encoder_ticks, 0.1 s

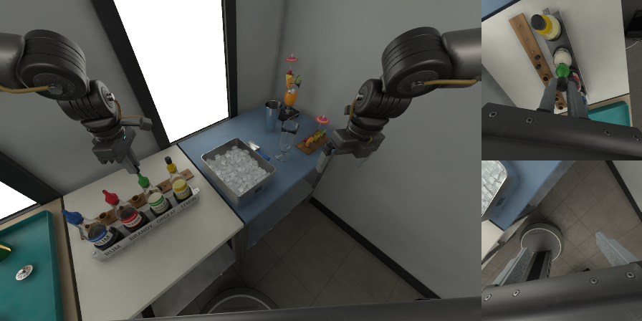R joints 126 44 -121 122 -73 19 159, 450 -310 281, 0 0 -100, 9 -100 0, 110. L joints 125 39 -122 115 -71 20 -106, 480 293 278, 0 0 -100, -100 -3 0, 18. Torso joints 773. Base. Camera 130 -4 668, 68 -4 -74, -5 -100 0
3483,2545,671,3434,1223,2267,3853,110,3465,2490,659,3360,1245,2275,840,18,773,0,0,2048

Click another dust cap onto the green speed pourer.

3483,2545,671,3434,1223,2267,3852,110,3457,2488,658,3361,1248,2268,843,0,773,0,0,2048
